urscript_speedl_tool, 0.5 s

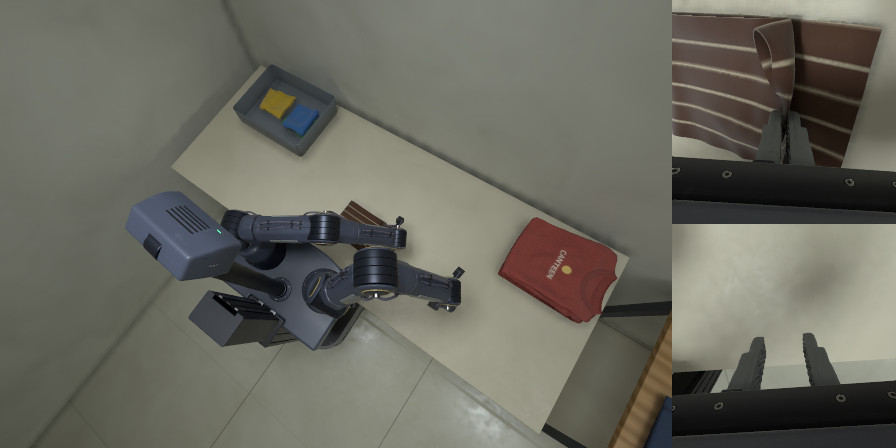R 194 1140 87, 0 100 0, 82 0 -58, 36. L 4 1311 353, -33 91 26, 71 42 -57, 5. Base. Camera 1341, -12 94 31, 99 13 0

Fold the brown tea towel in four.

speedl(in_tool([0.000, 0.000, 0.000, 0.00, 0.00, 0.00]), a=5) # right
rq_move(172) # right
speedl(in_tool([0.001, 0.012, 0.004, 0.02, 0.01, 0.01]), a=5) # left
rq_move(245) # left
set_base([0.000, 0.000, 0.000])
